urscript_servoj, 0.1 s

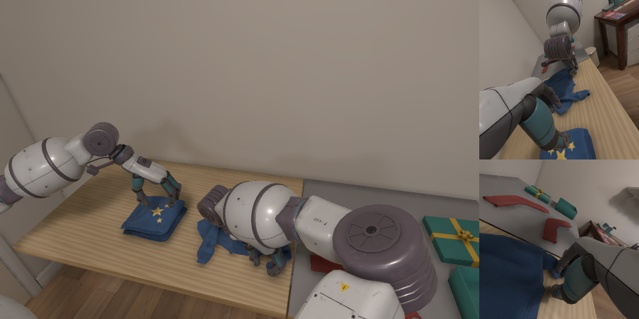R joints 146 23 -119 102 -88 105 -17, 716 -127 22, 0 -7 -100, -1 -100 7, 27, tips 21 34 153, 30 82 154, 6 82 154. L joints 114 61 -60 108 102 -74 -18, 704 228 164, 0 0 -100, -43 90 0, 60, tips 22 -18 153, 30 -98 154, 6 -98 155. Torso joints 270. Camera 226 -302 752, 75 37 -56, 42 -91 -4
servoj([2.5439, 0.4054, -2.0830, 1.7873, -1.5409, 1.8339, -0.2974]) # right
rq_move(196) # right
set_thumb([0.021, 0.034, 0.153]) # right
set_index([0.030, 0.082, 0.154]) # right
set_middle([0.006, 0.082, 0.154]) # right
servoj([1.9913, 1.0664, -1.0537, 1.8925, 1.7747, -1.2947, -0.3204]) # left
rq_move(126) # left
set_thumb([0.022, -0.018, 0.153]) # left
set_index([0.030, -0.098, 0.154]) # left
set_middle([0.006, -0.098, 0.155]) # left
set_torso([0.270])

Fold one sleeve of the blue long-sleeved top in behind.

servoj([2.5478, 0.4058, -2.0809, 1.7878, -1.5375, 1.8383, -0.2992]) # right
rq_move(194) # right
set_thumb([0.022, 0.034, 0.154]) # right
set_index([0.030, 0.083, 0.154]) # right
set_middle([0.006, 0.083, 0.154]) # right
set_thumb([0.022, -0.017, 0.153]) # left
set_index([0.030, -0.099, 0.154]) # left
